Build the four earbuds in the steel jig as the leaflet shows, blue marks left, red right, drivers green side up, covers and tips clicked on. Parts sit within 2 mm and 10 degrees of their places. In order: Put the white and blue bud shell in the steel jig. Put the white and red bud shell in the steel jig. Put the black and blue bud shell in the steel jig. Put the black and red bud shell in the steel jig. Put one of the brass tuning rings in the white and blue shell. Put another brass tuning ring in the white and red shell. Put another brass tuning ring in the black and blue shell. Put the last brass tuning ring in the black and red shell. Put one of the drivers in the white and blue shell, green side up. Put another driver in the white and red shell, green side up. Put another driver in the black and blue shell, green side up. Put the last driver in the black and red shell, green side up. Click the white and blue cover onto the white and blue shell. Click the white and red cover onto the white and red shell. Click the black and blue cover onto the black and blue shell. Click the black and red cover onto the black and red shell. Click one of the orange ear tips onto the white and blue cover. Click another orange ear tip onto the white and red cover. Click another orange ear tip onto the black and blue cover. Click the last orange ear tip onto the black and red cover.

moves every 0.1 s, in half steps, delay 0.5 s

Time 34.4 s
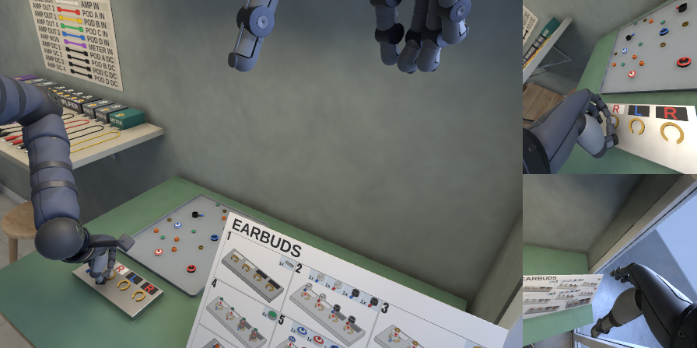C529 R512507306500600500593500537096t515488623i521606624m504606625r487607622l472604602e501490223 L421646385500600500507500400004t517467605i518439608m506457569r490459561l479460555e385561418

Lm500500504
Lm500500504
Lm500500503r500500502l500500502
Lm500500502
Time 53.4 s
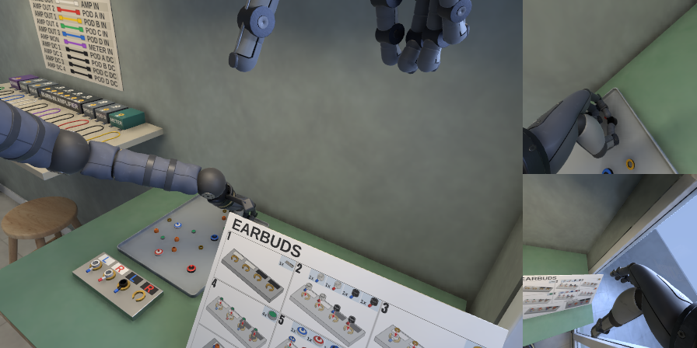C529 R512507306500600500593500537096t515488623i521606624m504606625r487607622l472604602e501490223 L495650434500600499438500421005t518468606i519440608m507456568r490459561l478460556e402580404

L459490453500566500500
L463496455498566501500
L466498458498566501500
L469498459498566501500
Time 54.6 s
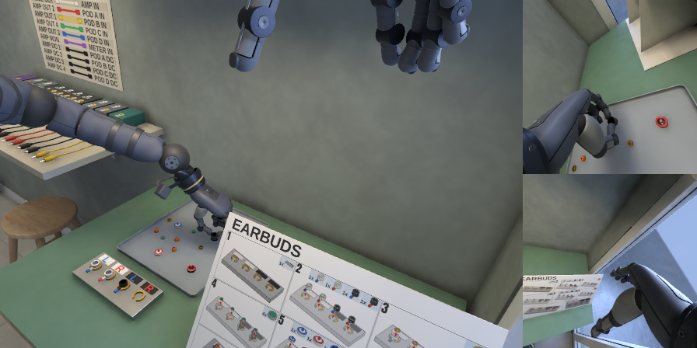C529 R512507306500600500593500537096t515488623i521606624m504606625r487607622l472604602e501490223 L477639413500600500404500526005t518468607i519440608m507456568r490459561l478460556e382560418

L472498467498564501500e522504499
L472500467500566500500e528504498
L474500466500566500500e527508497
L471500465501564502500e529508496
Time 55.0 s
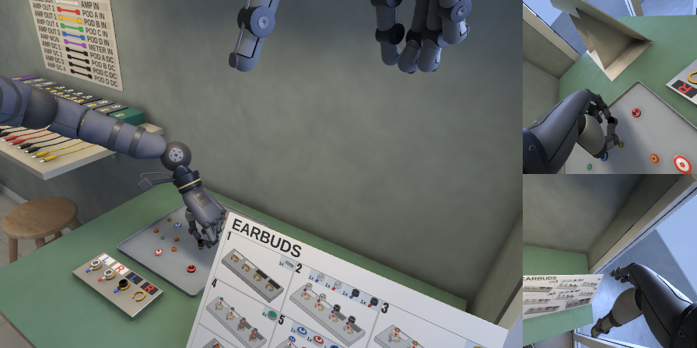C529 R512507306500600500593500537096t515488623i521606624m504606625r487607622l472604602e501490223 L470638404500600501432500573005t518468607i519440608m507456568r490459561l478460556e383562417

L470498463501564502500
L470498463498566501500
L469500461498566501500
L469500461501564502500
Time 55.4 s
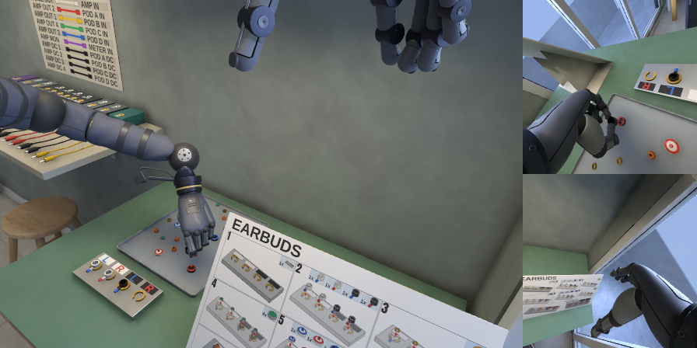C529 R512506306500600500593500537096t515488623i521606624m504606625r487607622l472604602e501490223 L465638398501600500468500595005t518468607i519440608m507456568r490459561l478460556e386562417

L467498460501564502500
L466498458500564500500
L462500454500564500500
L461502452501564502500
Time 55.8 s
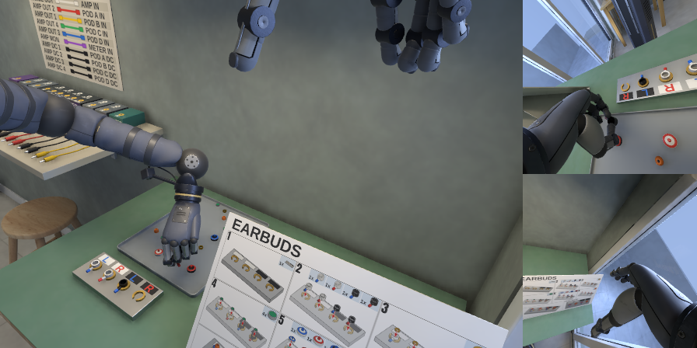C529 R512507306500600500593500537096t515488623i521606624m504606625r487607622l472604602e501490223 L458638390501600500516500599005t518468607i519440608m507456568r490459561l478460556e392564416

L464504455501556502500
L469508459500544500500e517506494
L477514473500532500500i500502500r500500499
L489516485498522501500
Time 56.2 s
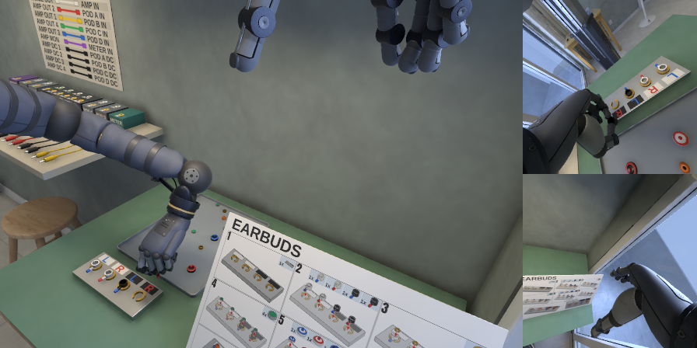C529 R512507306500600500593500537096t515488623i521606624m504606625r487607622l472604602e501490223 L451638381501600500560500580005t518468607i519440608m507456568r490459561l478460556e396566415

L496514495499512503500
L497508499t500497499i500503499
hold
hold
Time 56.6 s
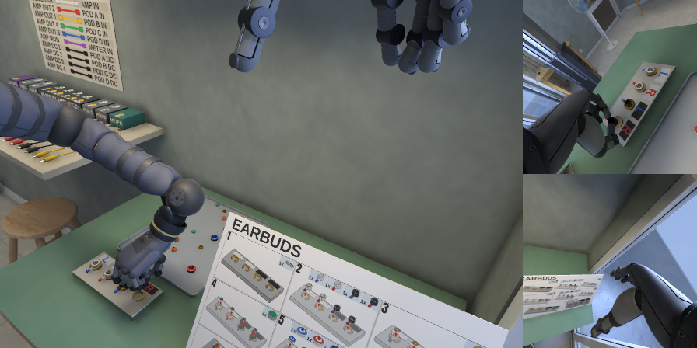C529 R512507306500600500593500537096t515488623i521606624m504606625r487607622l472604602e501490223 L444639372501600500586499552005t518468607i519440608m507456568r490459561l478460556e400568413

L500500500
hold
hold
L499508498
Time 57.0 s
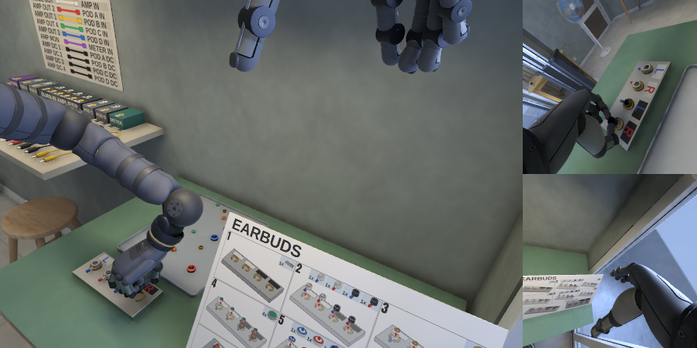C529 R512507306500600500593500537096t515488623i521606624m504606625r487607622l472604602e501490223 L443642371500600500589500545004t518468607i518440608m507456568r490459561l478460555e402569412

L498514496
L498514496
L499510498
L500506500
L500504500
L500504500
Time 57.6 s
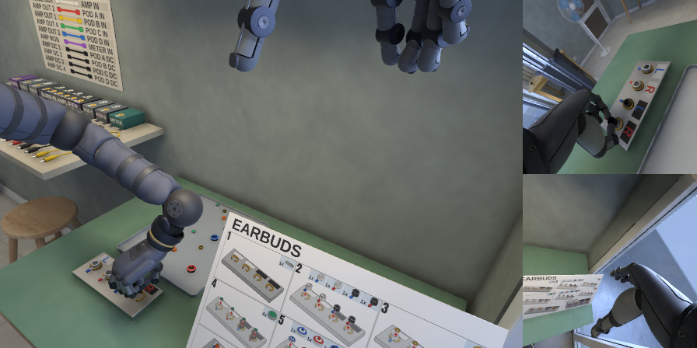C529 R512507306500600500593500537096t515488623i521606624m504606625r487607622l472604602e501490223 L443643371500600500589500545004t518468607i518440608m507456568r490459561l478460555e402570412

L500504500
L500506500
L500506500
L500504500
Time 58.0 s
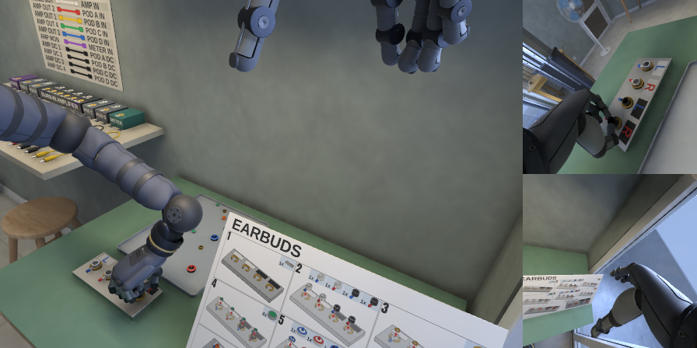C529 R512507306500600500593500537096t515488623i521606624m504606625r487607622l472604602e501490223 L443645371500600500589500545004t518468607i518440608m507456568r490459561l478460555e402571411

L500504500
hold
hold
hold
